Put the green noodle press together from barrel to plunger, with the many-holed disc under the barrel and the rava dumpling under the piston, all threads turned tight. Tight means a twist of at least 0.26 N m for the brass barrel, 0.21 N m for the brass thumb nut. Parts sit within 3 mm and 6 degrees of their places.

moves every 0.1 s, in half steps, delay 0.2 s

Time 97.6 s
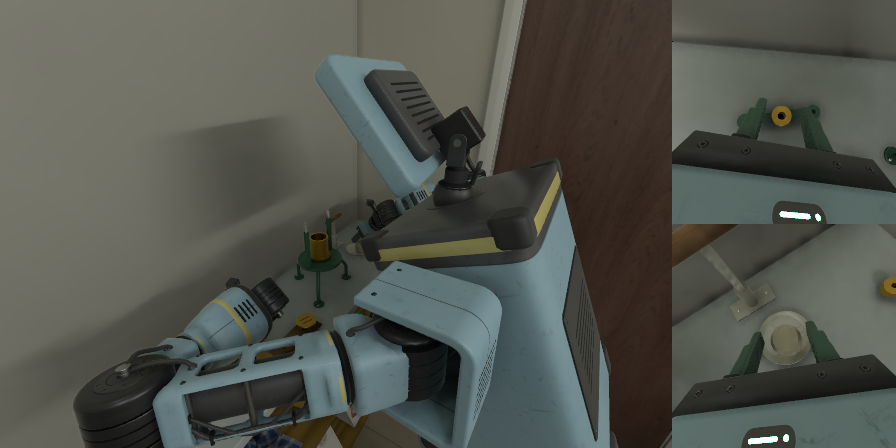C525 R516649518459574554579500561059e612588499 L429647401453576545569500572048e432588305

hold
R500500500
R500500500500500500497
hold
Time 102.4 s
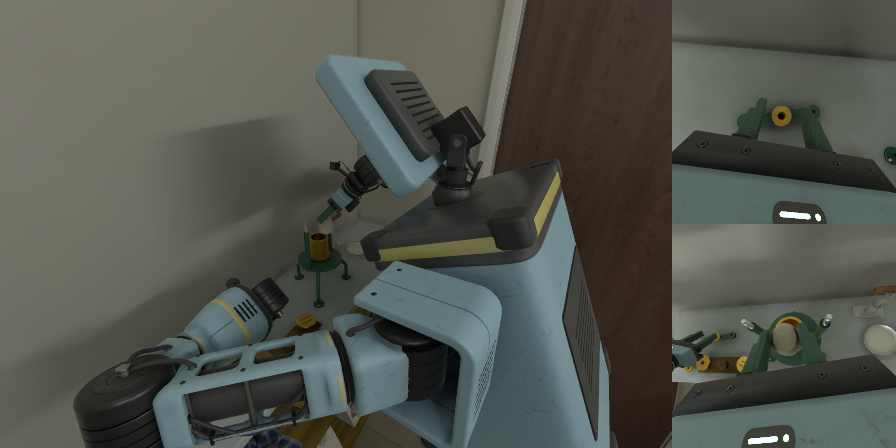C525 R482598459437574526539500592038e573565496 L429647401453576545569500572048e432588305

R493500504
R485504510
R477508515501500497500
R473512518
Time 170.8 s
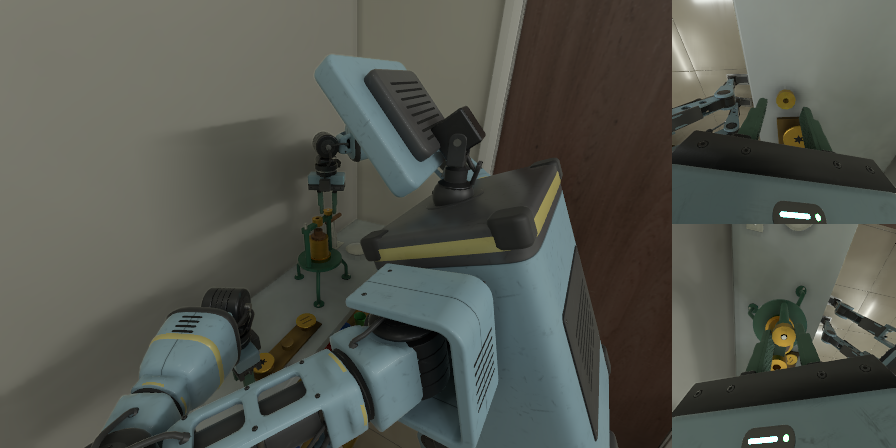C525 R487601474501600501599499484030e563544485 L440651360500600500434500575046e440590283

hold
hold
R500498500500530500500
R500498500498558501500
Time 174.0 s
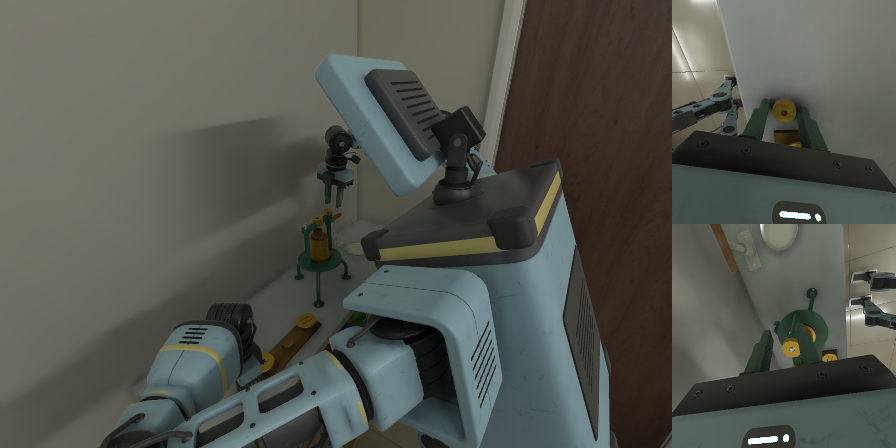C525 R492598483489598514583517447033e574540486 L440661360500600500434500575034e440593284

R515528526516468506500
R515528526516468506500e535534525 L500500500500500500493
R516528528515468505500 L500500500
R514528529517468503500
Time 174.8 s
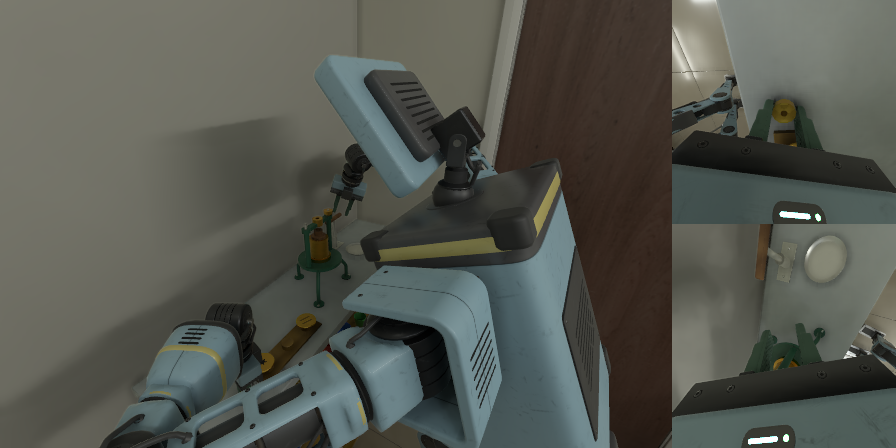C525 R498610494471592527595530498033e589551494 L440661360500600500434500575030e440593284

R515528526519470504500
R515526526519470504500
R515526526520470501500
R515526526520470501500
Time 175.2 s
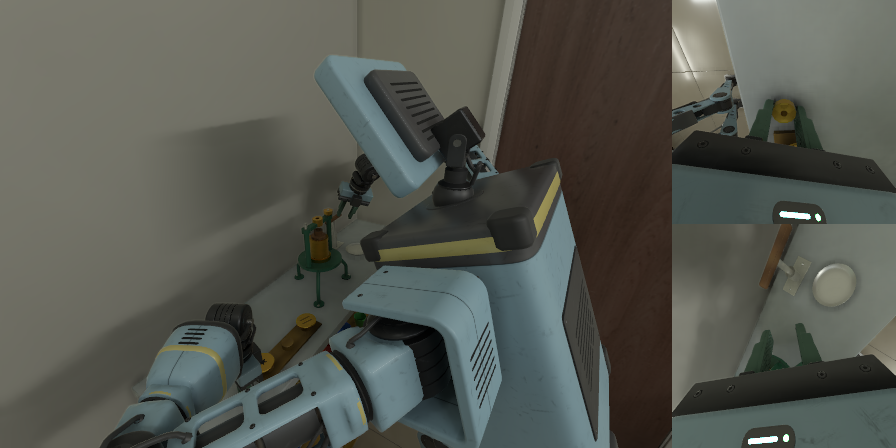C525 R501616500462587532592531523033e597556496 L440661360500600500434500575030e440593284

R514528524521470503500
R515528526521470503500e539536505
R517526525523472502500e541536504
R515524526523472502500
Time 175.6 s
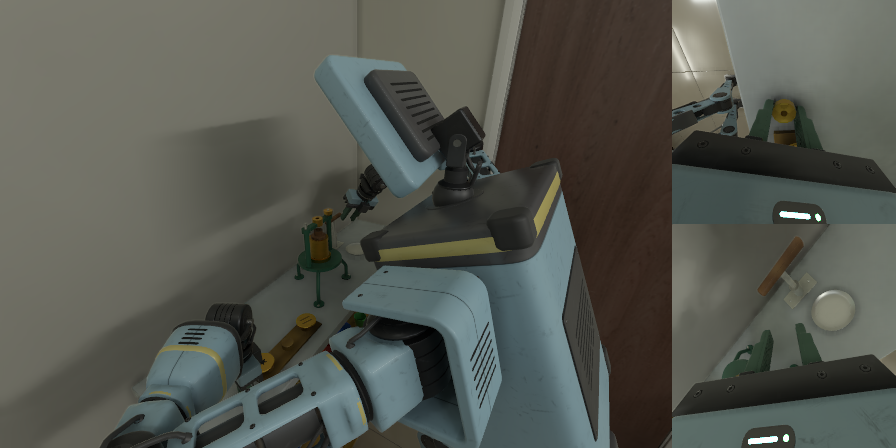C525 R504622505453581535583527548033e604562498 L440661360500600500434500575030e440593284

R514524524523472502500
R515528523523472502500
R514526524524474501500
R513528527524474501500e532534498
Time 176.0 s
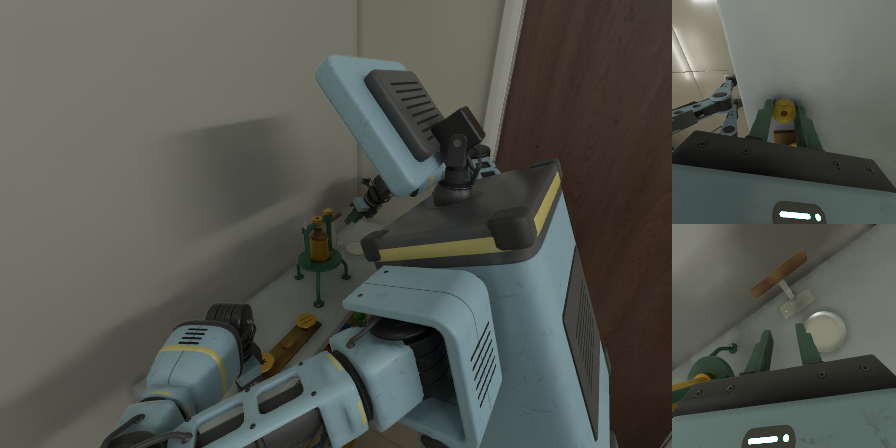C525 R507627510444574537570518569033e612569498 L440661360500600500434500575030e440593284

R507528529523474502500
R499530532523474502500
R483528535520480501500
R470530534516486502500e478520507
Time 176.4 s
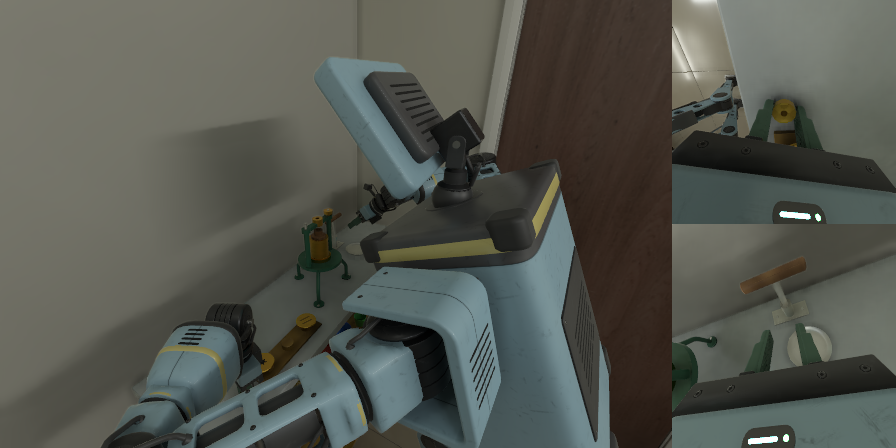C525 R508633516436567538555505583033e617575497 L440661360500600500434500575030e440594284

R470522524508492502500e474518508
R479514516
hold
R497500502500500500500
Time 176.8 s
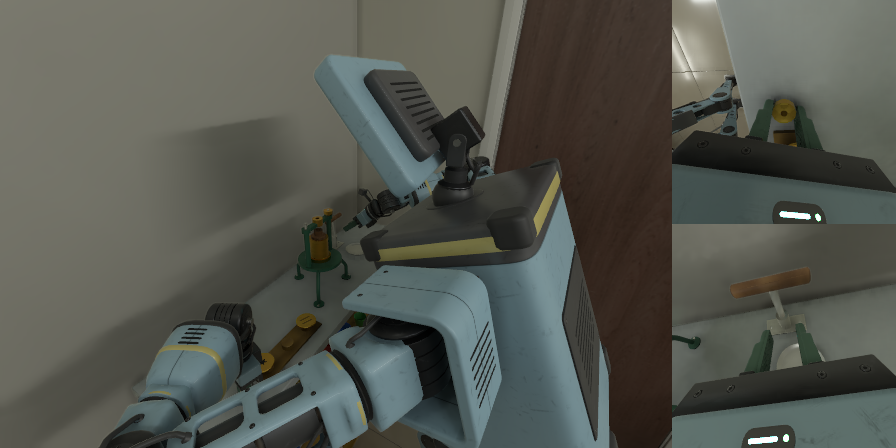C525 R503638522433564538549500587033e612578499 L440661360500600500434500575030e440593284

hold
hold
L500490500
L501476502
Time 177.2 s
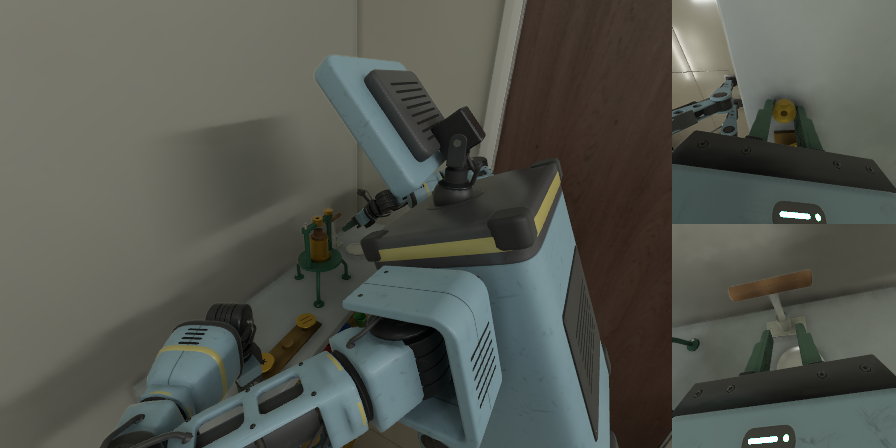C525 R502638522433564538549500587033e612578499 L440661360500600500434500575030e440593284

L503458508
L508444519
L515434545500504500500e480482542
L523432568500506500500e471482569
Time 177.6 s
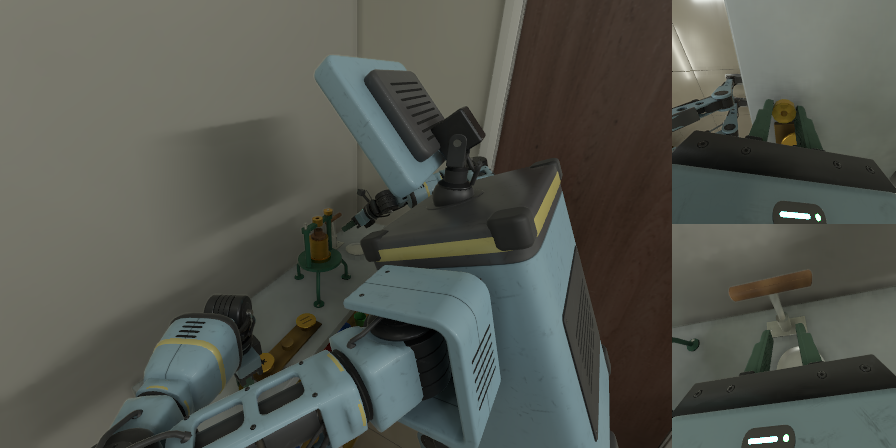C525 R502638522433564538549500587033e612578499 L441653362500600500434500575030e439591285

L530432581498506501500e470486585
L532432584500508500500e475482596
L533432586500508500500e479476600
L534434588500508500500e485474601
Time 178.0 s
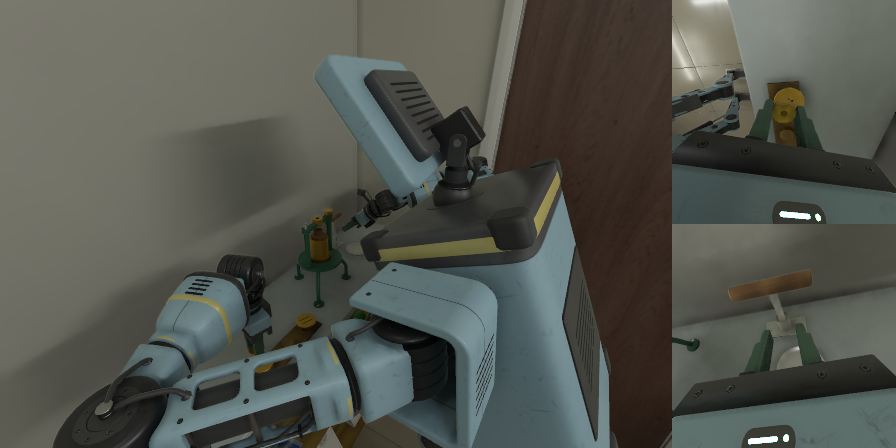C525 R502638522433564538549500587033e612577499 L446638378500600500438500578030e433587302

L532432589500508500500
L532432589500508500500
L533432586502506499500
L533434586502508499500e514448591
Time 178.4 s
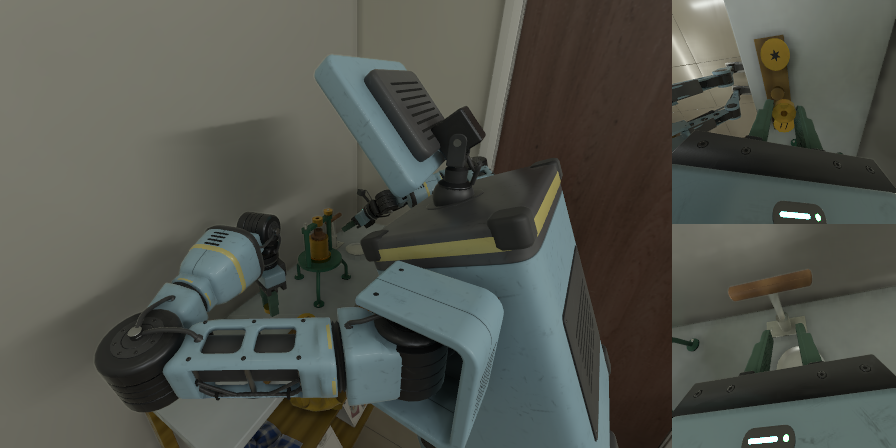C525 R502638522433564538549500587033e612578499 L453623397500600499443500582030e431581325

L531432587501508502500e522434588
L531432587501508502500e532428589
L533434586500508500500e538430580
L531432587503508501500
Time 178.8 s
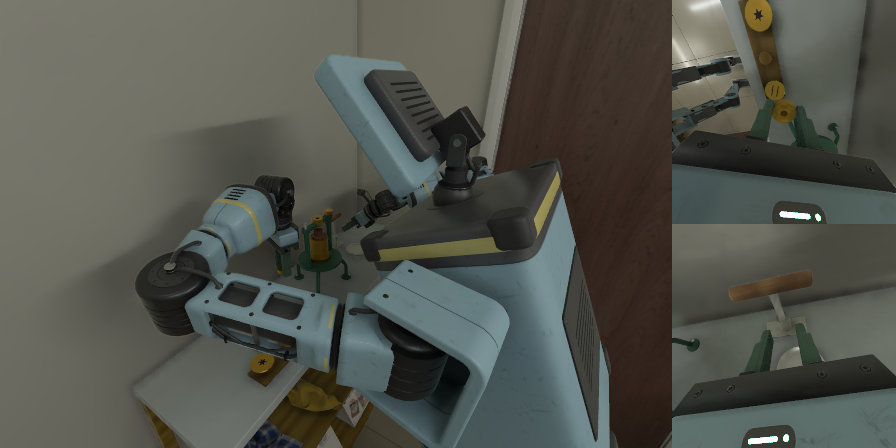C525 R502638522433564538549500587033e612578499 L460609415500600499447501585030e435569344

L531434587503506501500e554446582
L533432586500506500500e564440580
L532434584500508500500
L530440578501508502500
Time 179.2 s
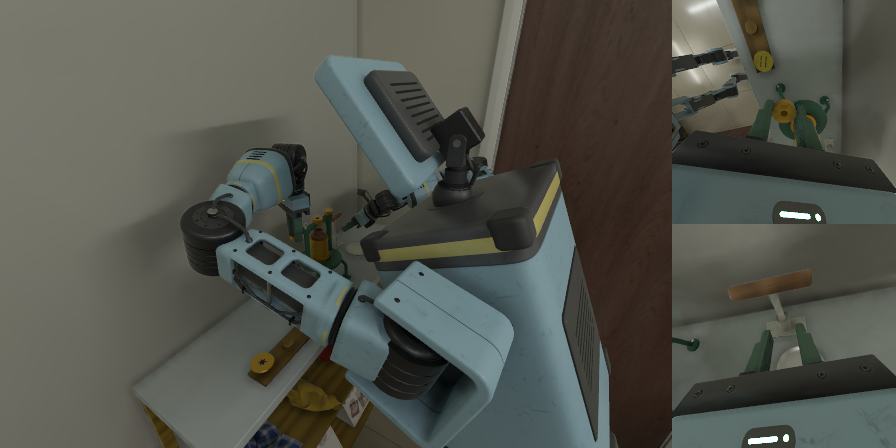C525 R502638522433564538549500587033e612578499 L467595434500600499452501588030e447556362

L524466566501506502500
L520494552
L508512531502502499500
L503518512
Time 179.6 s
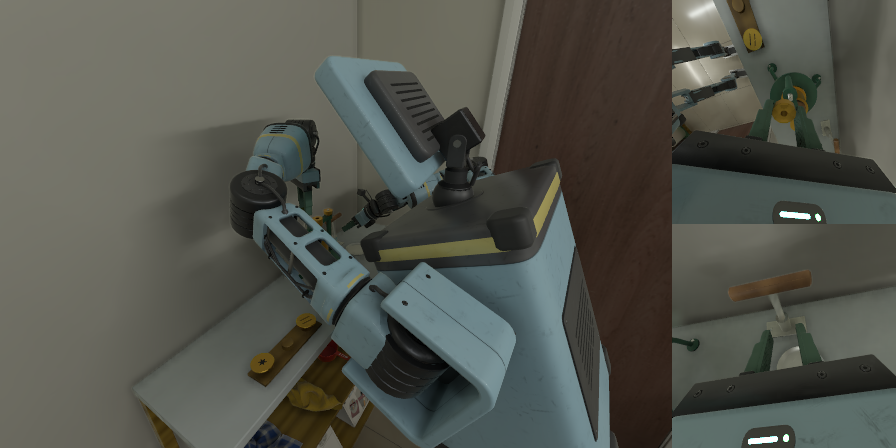C525 R502638522433564538549500587033e612578499 L472587447500600499456501590030e458551373

L498514501
hold
hold
hold
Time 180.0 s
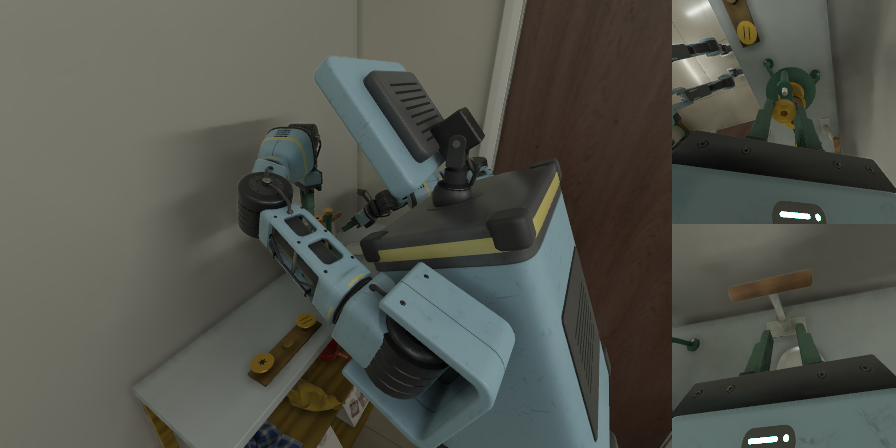C525 R502638522433564538549500587033e612578499 L473590450500600500457500590030e460553376

L495504496
L491508494
L488514493
L492516496
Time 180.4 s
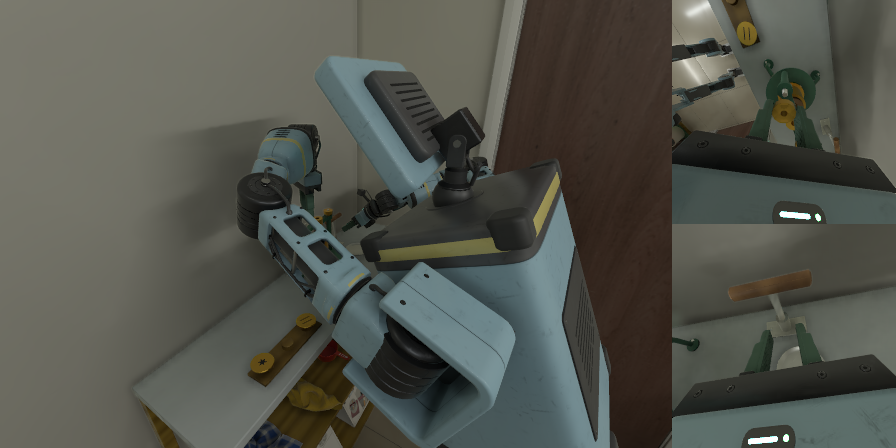C525 R502638522433564538549500587033e612578499 L472591450500600500457500590030e459554376

L496516498
L499514498
L499514498
L499514498
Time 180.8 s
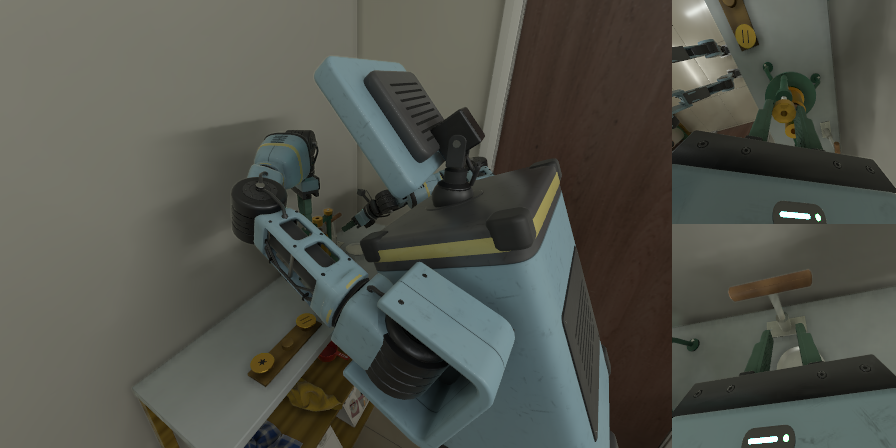C525 R502638522433564538549500587033e612578499 L471594449500600500457500590030e457555375

L500512500
L500510500
hold
hold
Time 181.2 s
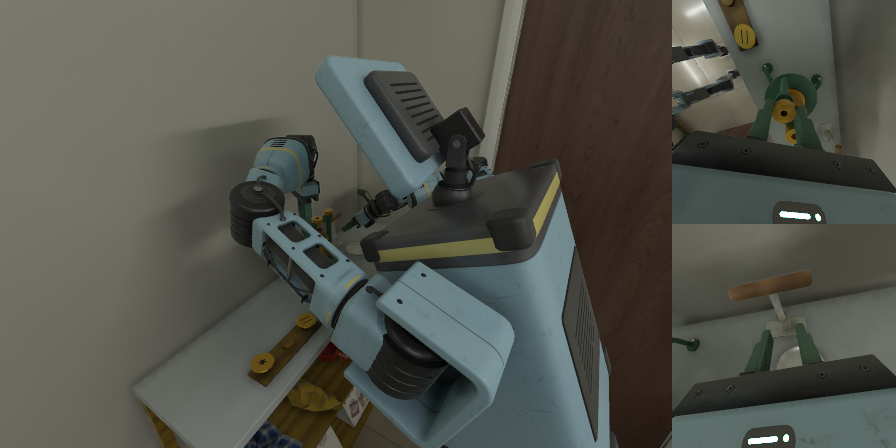C525 R502638522433564538549500587033e612578499 L471597449500600500457500590030e456557375

hold
L500504500
L500508500
L500510500
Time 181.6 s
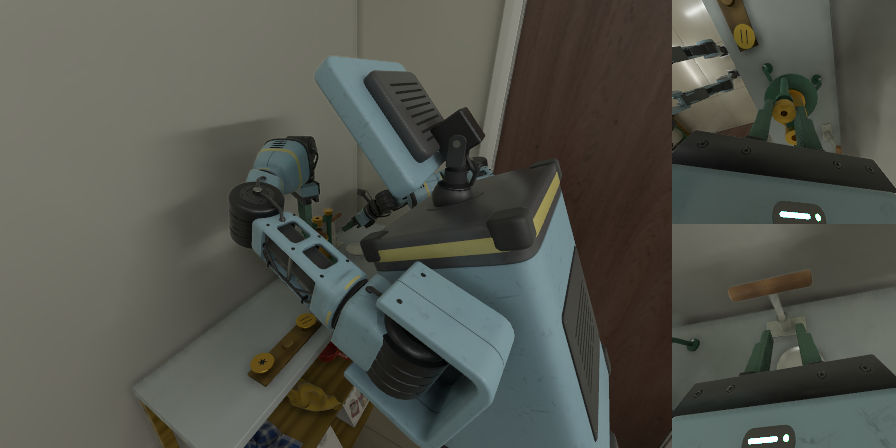C525 R502638522433564538549500587033e612578499 L471597449500600500457500590030e456557374

L500508500500508500500
L500508500500542500500
L500508500500580500500
L500508500500600500500
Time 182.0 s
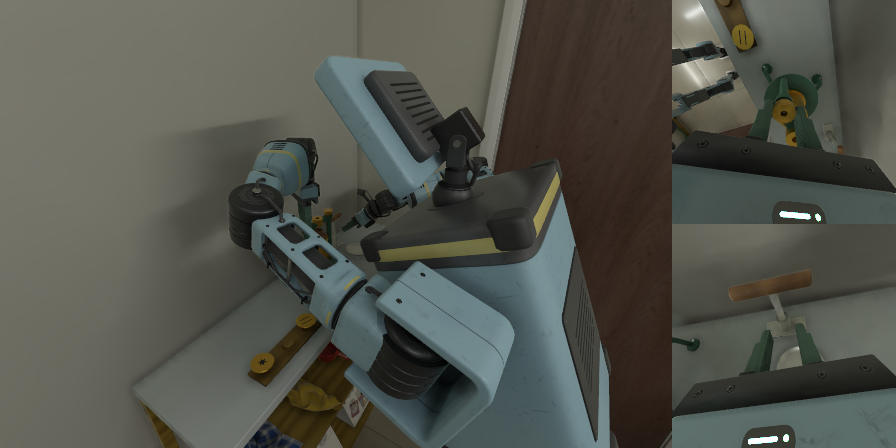C525 R502638522433564538549500587033e612578499 L471598449500600500468500595030e456558375

L500508500500606500500
L500508500500606500500
L500508500500606500500
L500508500500606500500
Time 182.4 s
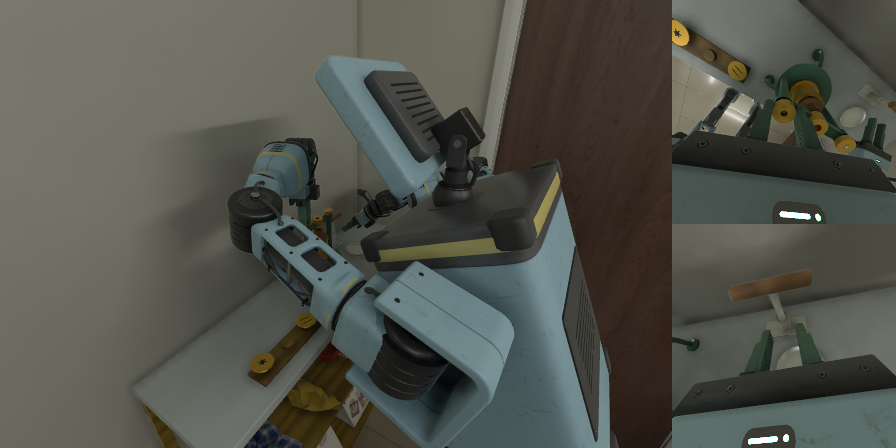C525 R502638522433564538549500587033e612578499 L471598449501600500541499591030e455560375

L501508502500604500500
L503508501500604500500
L503508501500606500500
L503506501498606501500
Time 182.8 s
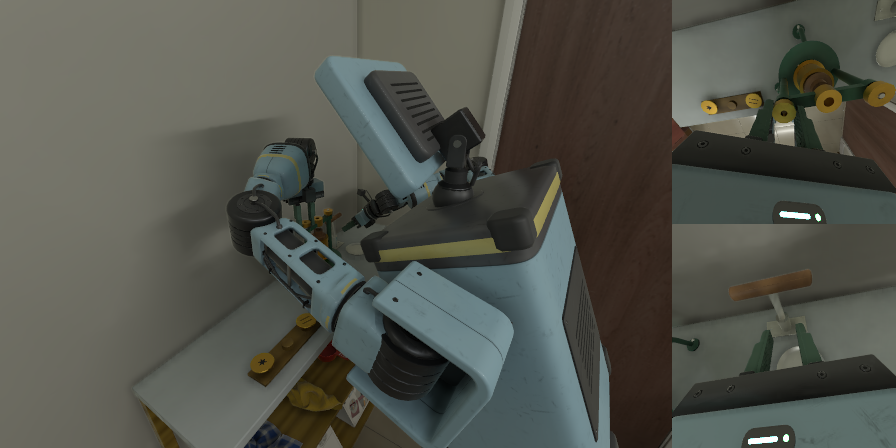C525 R502638522433564538549500587033e612578499 L471598449500600501593499538030e455562375

L503506501498606501500
L503506501500606500500
L503506501500606500500e499488496
L503506501498606501500
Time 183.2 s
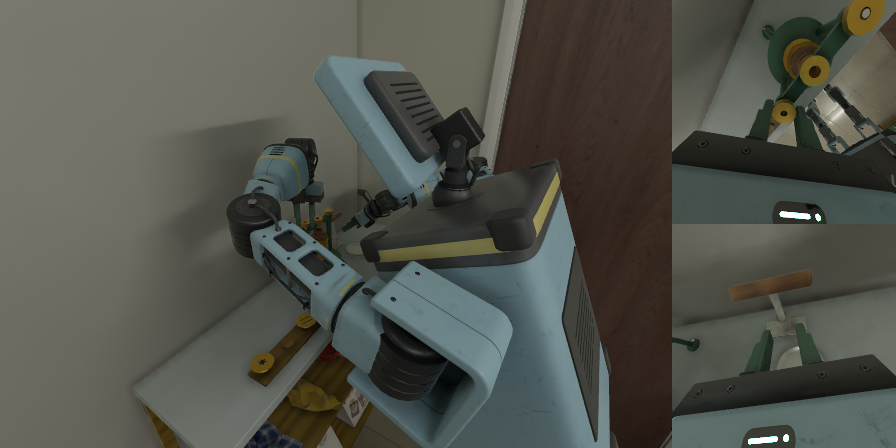C525 R502638522433564538549500587033e612578499 L471598449500600501593500463030e455563376

L503506501498604501500
L503506501498604501500
L503506501500606500500
L503506501499606498500
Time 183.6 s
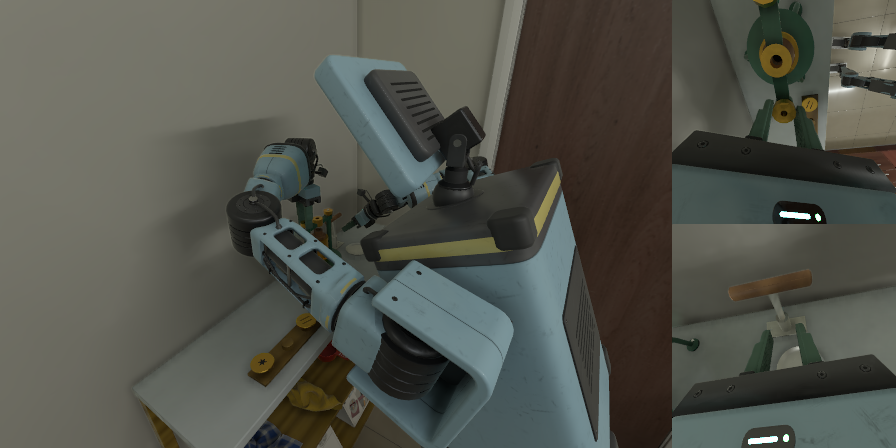C525 R502638522433564538549500587033e612578499 L471598449500600501550500413030e455561375

L503506501499606498500
L503506501500606500500e500494500
L503506501498606501500e502484496
L503506501498606501500
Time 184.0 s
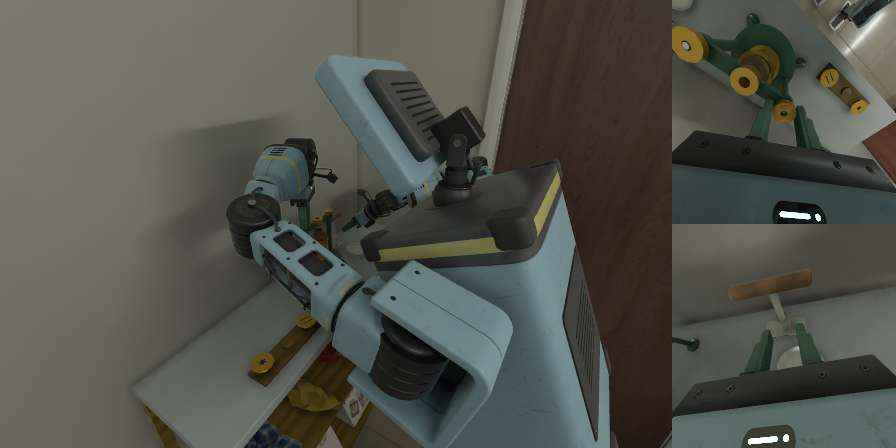C525 R502638522433564538549500587033e612578499 L471598449500600501466501406030e455562375

L502506499497604499500
L502506499497604499500
L502506499497598499500
L502506499498564501500
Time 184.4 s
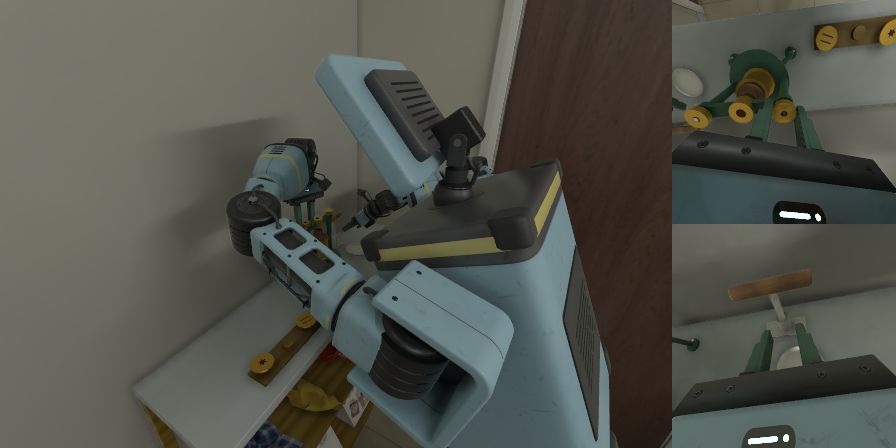C525 R502638522433564538549500587033e612578499 L471598449500600501411501455030e455562375

hold
hold
hold
L502506499499502498510
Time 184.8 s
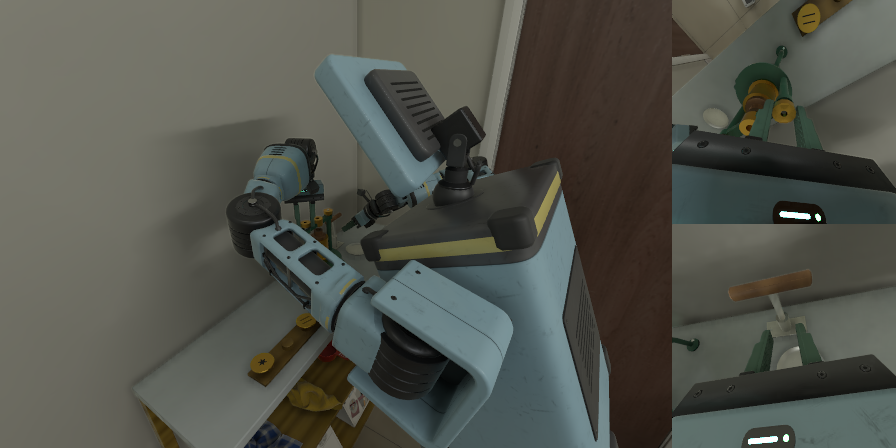C525 R502638522433564538549500587033e612578499 L471598449500600501402500481030e455562375

L500506500499498498507
L498502501500486500500
L498498501501470502500
L500500500500436500500
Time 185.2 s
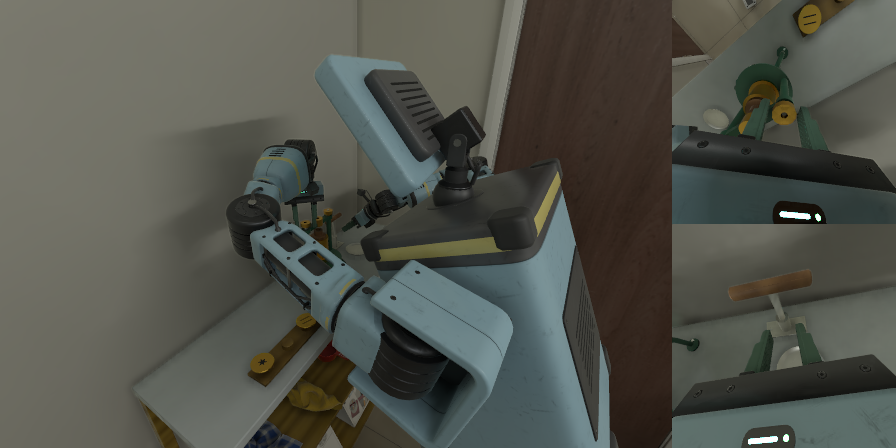C525 R502638522433564538549500587033e612578499 L471599449501600500403501478040e455563375

L500500500500406500500
L500500500500392500500
L500500500500388500500
L500500500500388500500
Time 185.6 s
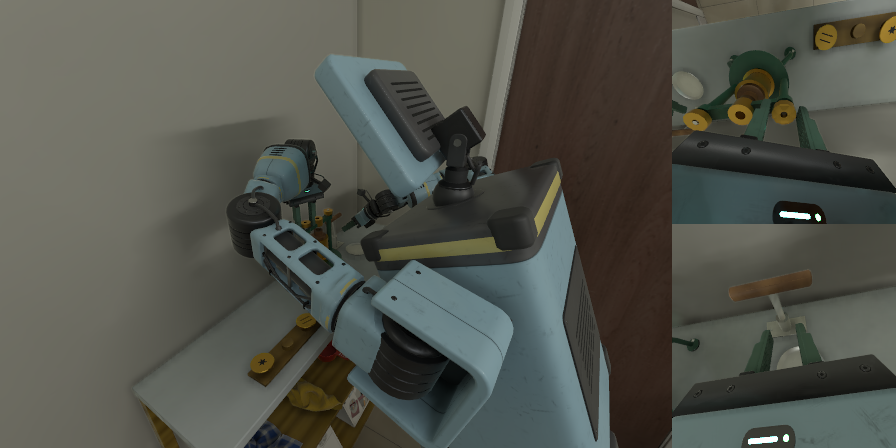C525 R502638522433564538549500587033e612578499 L471599449500600500426500433037e455562375

L500500500500388500500
L500500500502388499500e498486494
L500500500502388499500
L500500500500388500500
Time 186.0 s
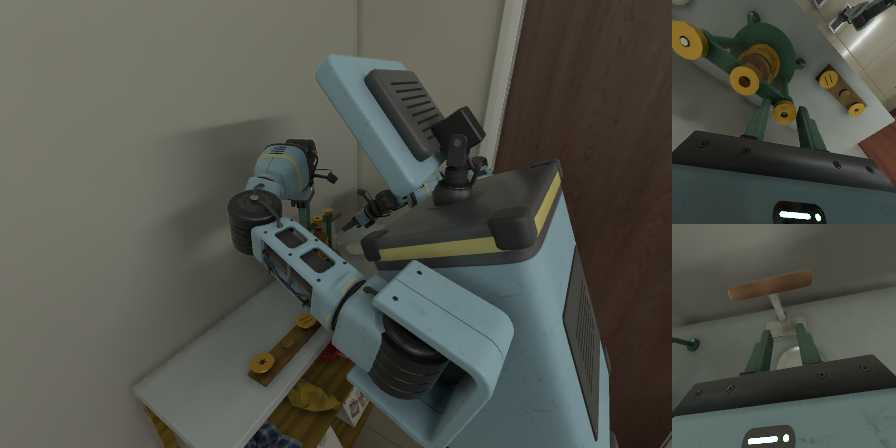C525 R502638522433564538549500587033e612578499 L471599449500600500499500400037e455561375

L500502500500388500500
L500500500500388500500
L500498500500388500500
L500500500500388500500
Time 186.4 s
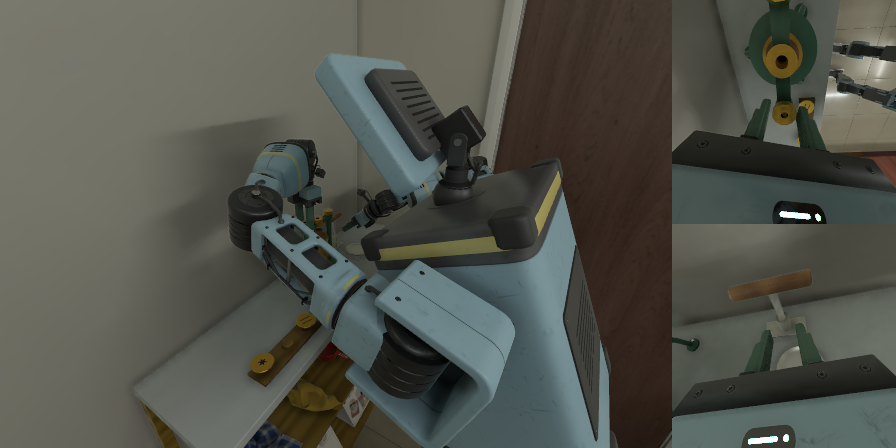C525 R502638522433564538549500587033e612577499 L471599449500600500573500432037e456558375

L500500500501388502500
L500500500501388502500e503484493
L500500500502388499500
L500500500502388499500
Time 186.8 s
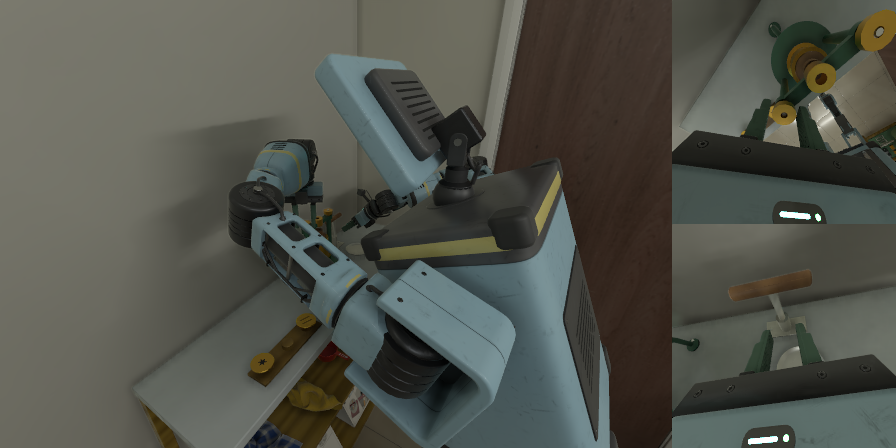C525 R502638522433564538549500587033e612577499 L471599449500600500598500518037e456555374

L500500500500388500500
L500498500500390500500e507482496
L500500500500390500500
L500500500500388500500
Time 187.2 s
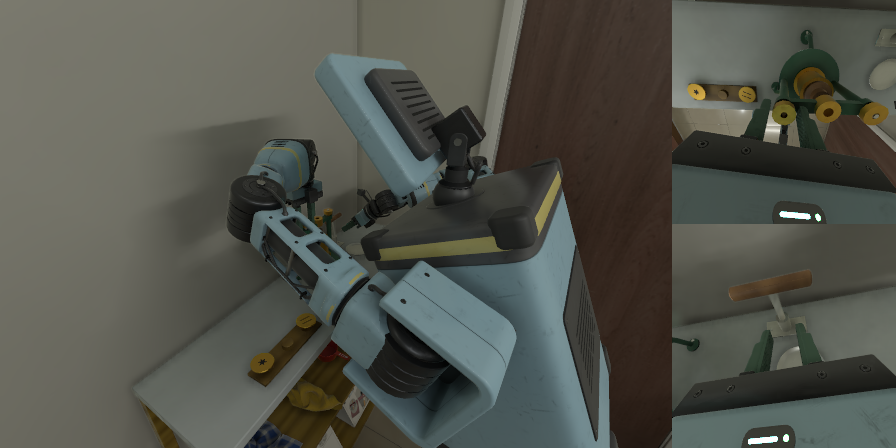C525 R502638522433564538549500587033e612577499 L471599449500600500554500584037e457552373

L500498500502388499500
L498500501502388499500
L498500501500388500500
L500500500500388500500e513476498
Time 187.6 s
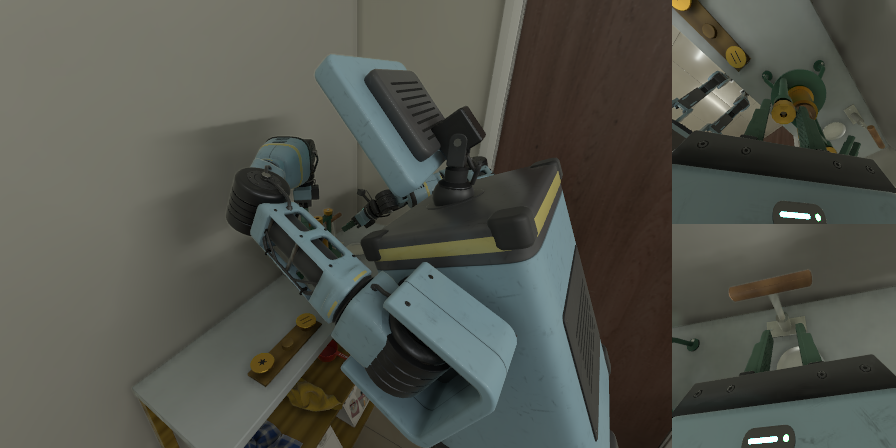C525 R502638522433564538549500587033e612577499 L471599449501600501485499599037e458550373

L500500500500396500500
L500498500500434500500
L500500500500476500500
L500500500
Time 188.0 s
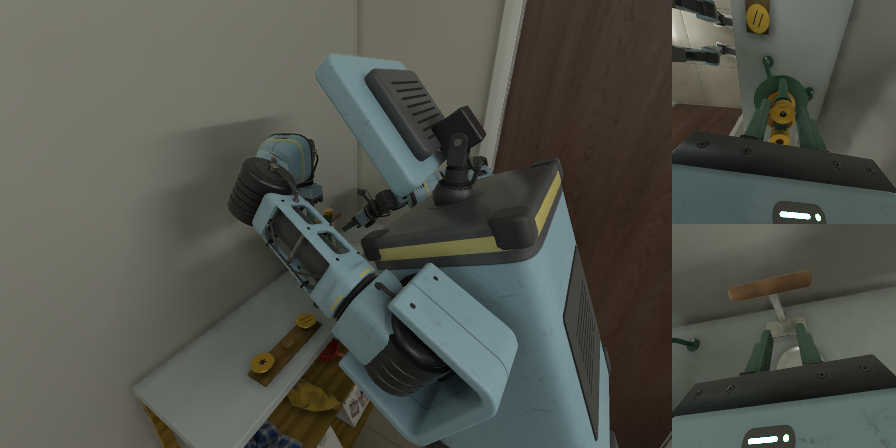C525 R502638522433564538549500587033e612577499 L471599449500600500419500558037e461545373

L500500500500500500493
hold
L500500500500500500493
hold
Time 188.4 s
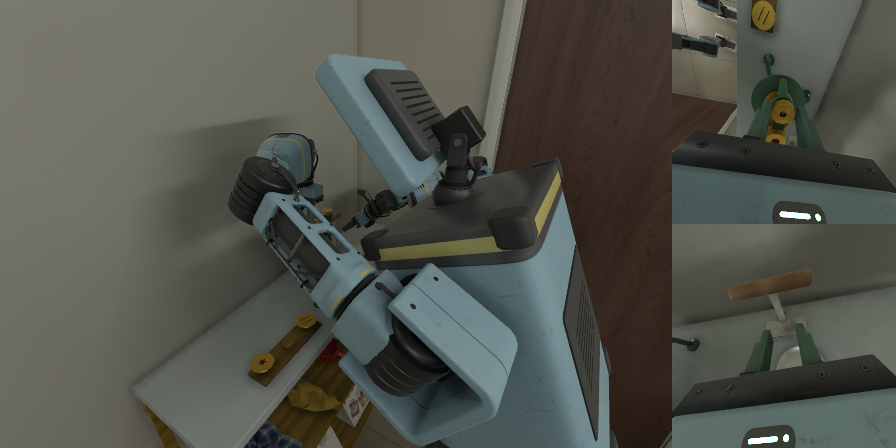C525 R502638522433564538549500587033e612577499 L471599449500600500418500557030e461545372

L497500499500508500493
L498500501500544500500
L498500501500584500500
L498500501500604500500
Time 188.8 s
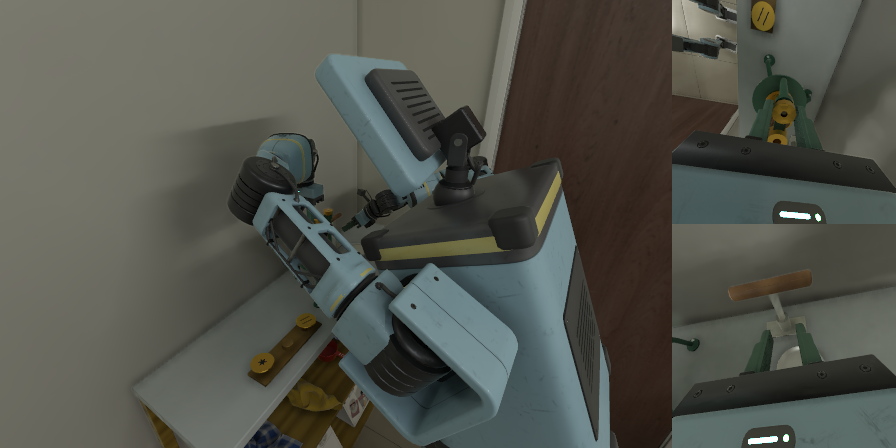C525 R502638522433564538549500587033e612577499 L471599449500600500426500567029e460546372

L498500501500606500500
L498500501500606500500
L498500501500608500500
L498500501500608500500
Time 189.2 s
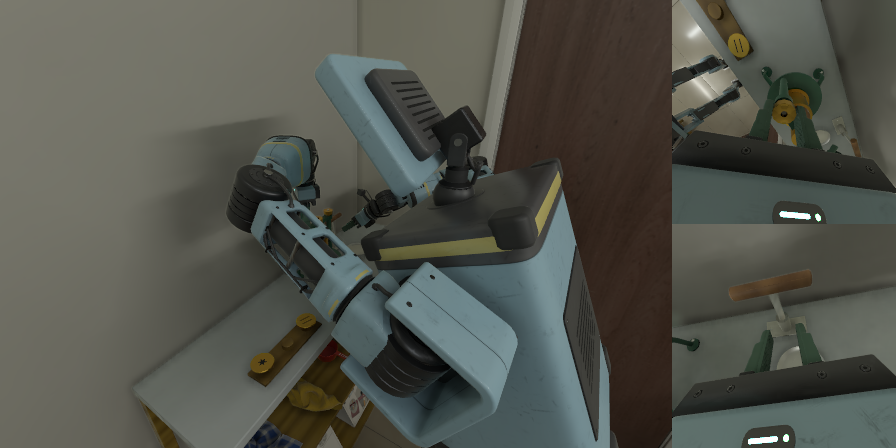C525 R502638522433564538549500587033e612577499 L471599449500600500493500600029e458550373

L498500501498608501500
L498500501498608501500
L498502501500608500500
L498502501500608500500
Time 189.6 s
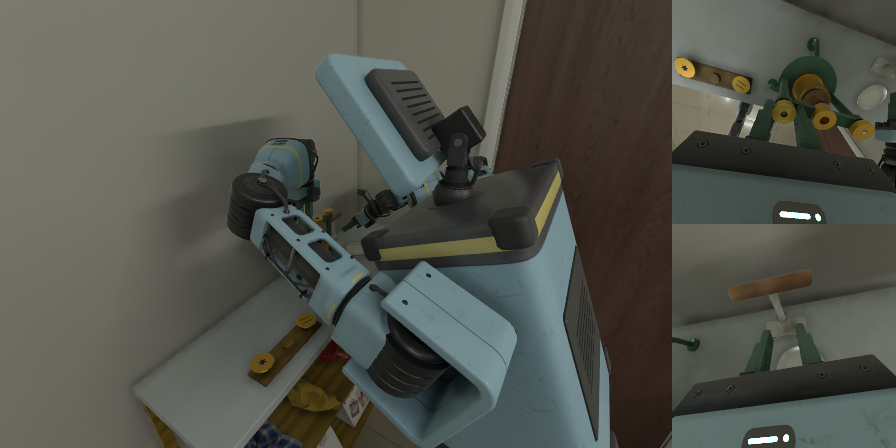C525 R502638522433564538549500587033e612577499 L471599449500600500566500575029e457553373

L498502501500606500500
L498502501500606500500
L498502501500608500500
L498502501500608500500
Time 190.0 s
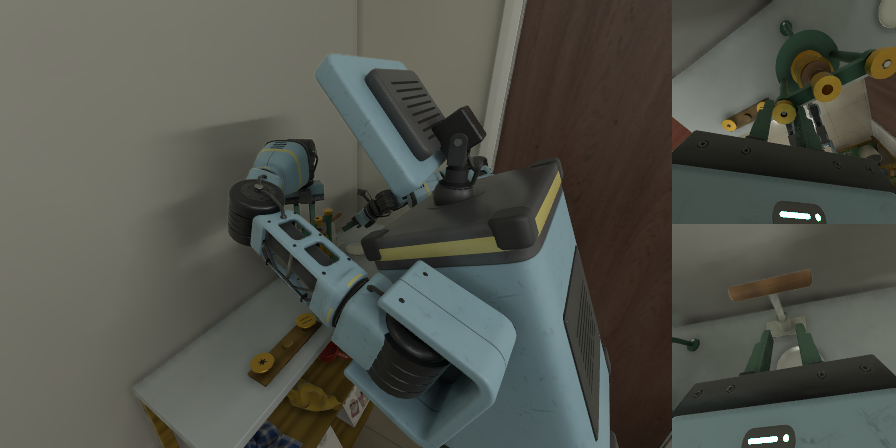C525 R502638522433564538549500587033e612577499 L471599449501600500600499506029e456556374

L500502500500606500500
L500502500500606500500
L500502500500608500500
L500502500500608500500e499504503
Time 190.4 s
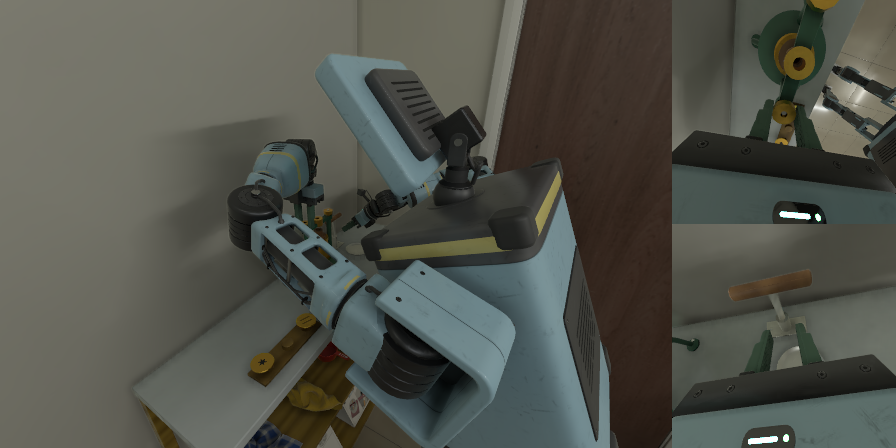C525 R502638522433564538549500587033e612577499 L471599449501600500575500433029e455559374

L500502500498606501500
L500500500498606501500
L500500500500608500500
L500500500500608500500
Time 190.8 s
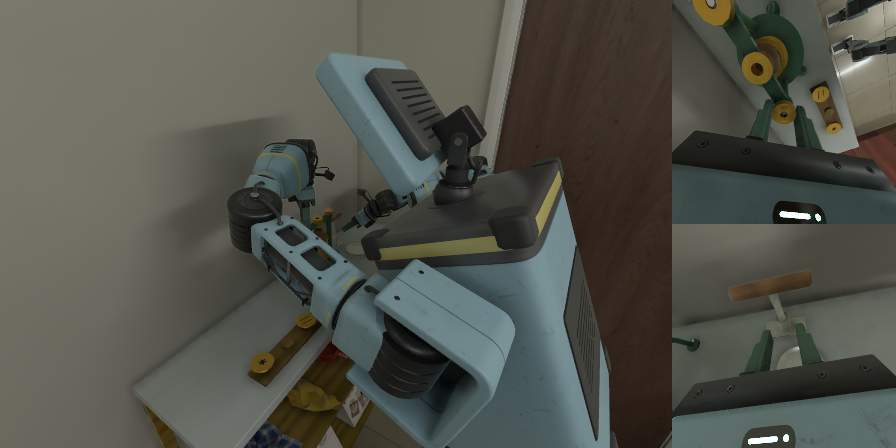C525 R502638522433564538549500587033e612577499 L471599449500600500505500400029e455560375

L500500500500606500500
L500500500500606500500
L500500500500606500500
L500500500500608500500
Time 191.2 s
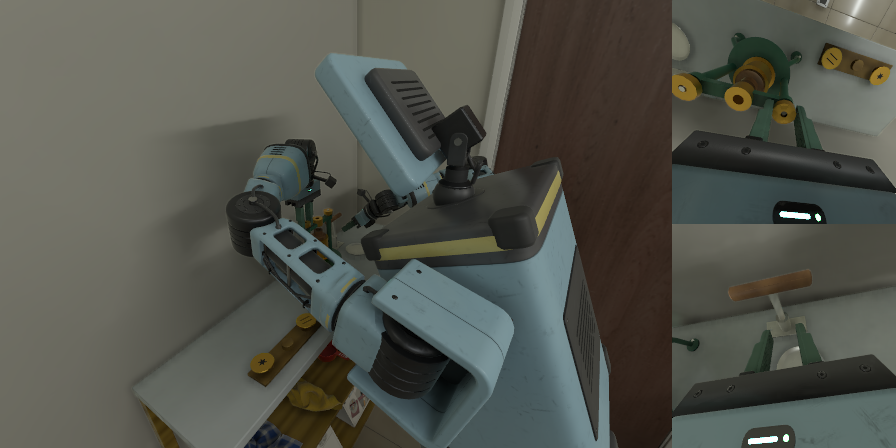C525 R502638522433564538549500587033e612577499 L471599449500600501433501426029e455562375

L500500500498600501500
L500500500498564501500
hold
hold
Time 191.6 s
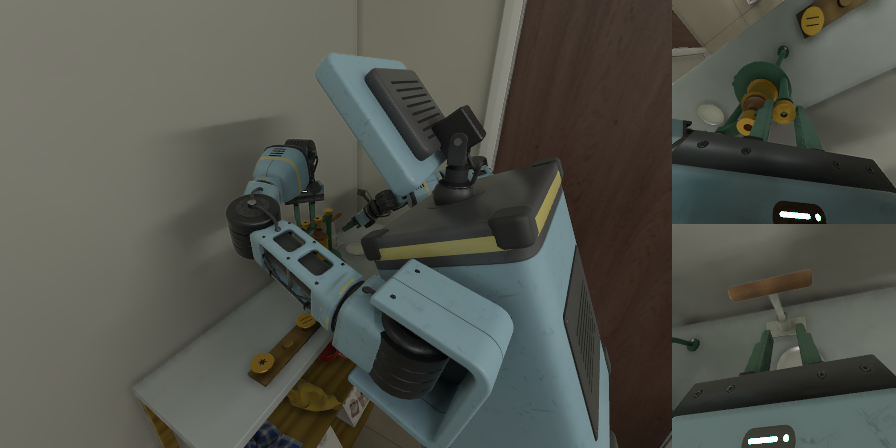C525 R502638522433564538549500587033e612577499 L471599449500600500401500483029e455563376

L500500500500500500500
L500500500500498500510
L500500500500486500507
L500500500500468500500
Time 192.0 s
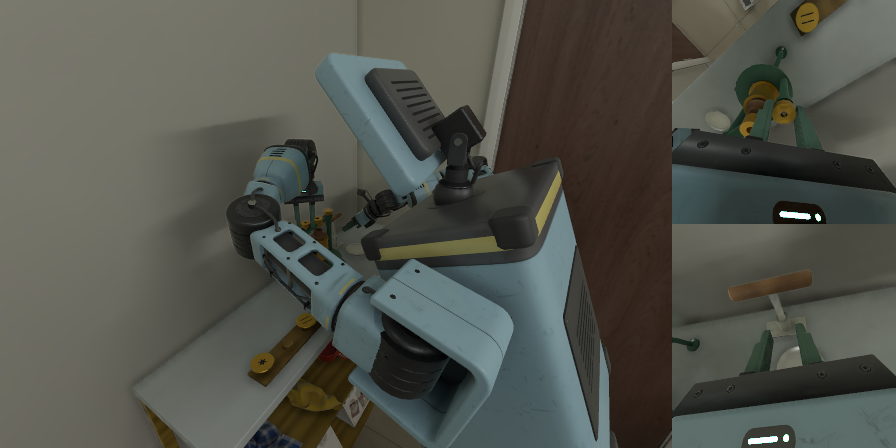C525 R502638522433564538549500587033e612577499 L471599449500600500401500485029e455563376

L500500500500436500500
L500500500500406500500
L500500500500392500500
L500500500500388500500e502488499
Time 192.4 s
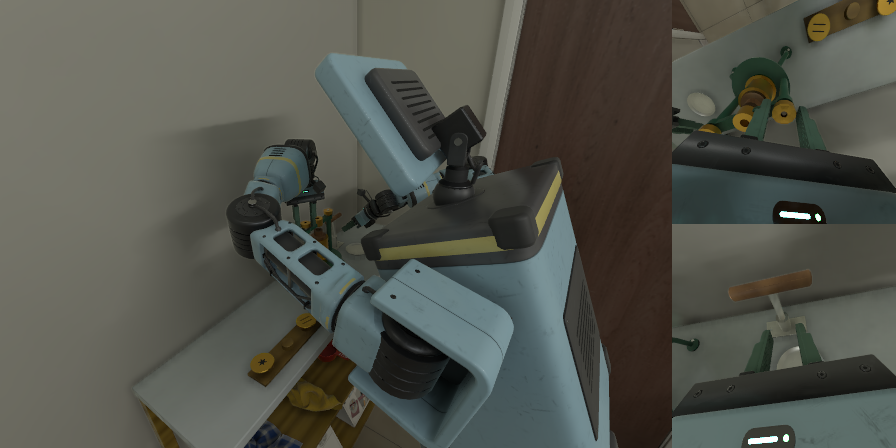C525 R502638522433564538549500587033e612577499 L471599449500600500418500443036e455563376

L500500500500388500500
L500500500500388500500
L500498500503388501500
L500500500503388501500
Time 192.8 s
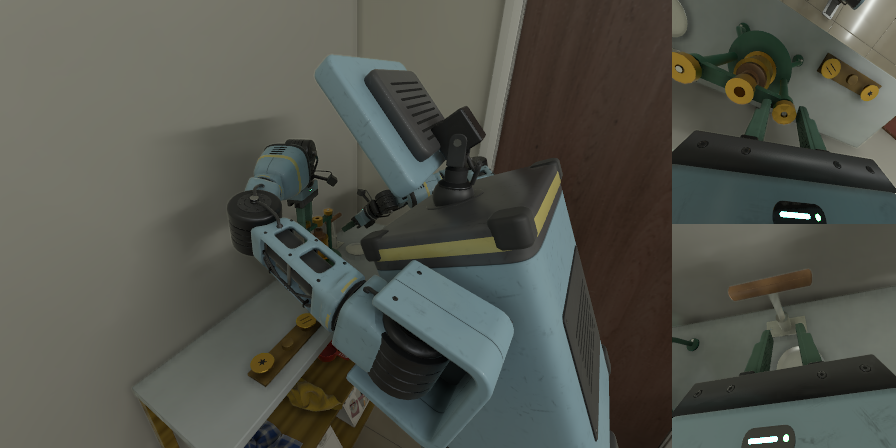C525 R502638522433564538549500587033e612578499 L471599449500600500486500401036e455561375

L500500500500388500500
L500500500500388500500
L500500500500388500500e504486499
L500500500502388499500
